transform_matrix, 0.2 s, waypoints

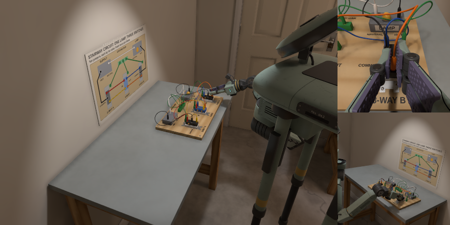R 717 -158 77, 78 45 -44, 51 -86 1, 7. Base. Camera -268 848 823, 69 -48 -54, -58 -81 -2
matrix: 0.373 0.509 0.776 0.717 0.230 -0.861 0.454 -0.158 0.899 0.009 -0.438 0.077; gripper: 0.007
base: 0.000 0.000 0.000

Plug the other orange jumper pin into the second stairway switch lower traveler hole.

matrix: 0.397 0.510 0.763 0.717 0.236 -0.860 0.452 -0.158 0.887 0.001 -0.462 0.076; gripper: 0.017
